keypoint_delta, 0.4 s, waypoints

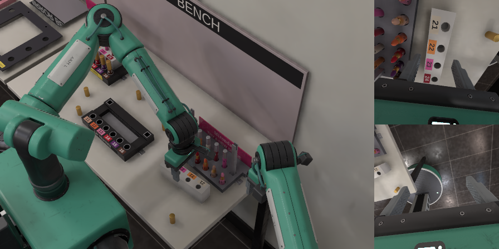R 168 1153 653, 0 100 0, 63 0 -78, 110. L -46 1345 890, 0 100 0, -65 0 -76, 61. Camera 1434, -2 78 62, 100 3 0

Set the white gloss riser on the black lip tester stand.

R500500500500500500500500500 L500544501
